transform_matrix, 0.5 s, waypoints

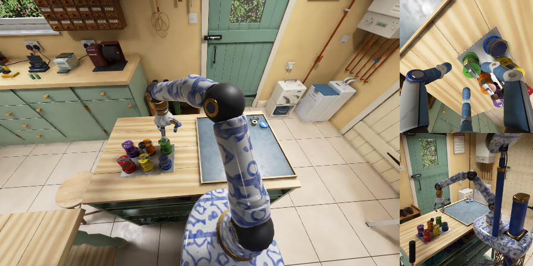R 504 278 176, 1 0 -100, -39 92 0, 64, tips 0 -40 147, 35 20 147, -35 20 147. Base. Head -4 50. Camera 17 145 743, 64 -5 -76, -8 -100 0
matrix: -0.919 -0.395 0.010 0.504 -0.395 0.919 0.001 0.278 -0.010 -0.003 -1.000 0.176; gripper: 0.064; thumb: 0.000 -0.040 0.147; index: 0.035 0.020 0.147; middle: -0.035 0.020 0.147
base: 0.000 0.000 0.000
head: -0.077 0.871

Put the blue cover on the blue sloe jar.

matrix: -0.988 0.152 0.005 0.573 0.152 0.988 -0.003 0.091 -0.006 -0.002 -1.000 0.143
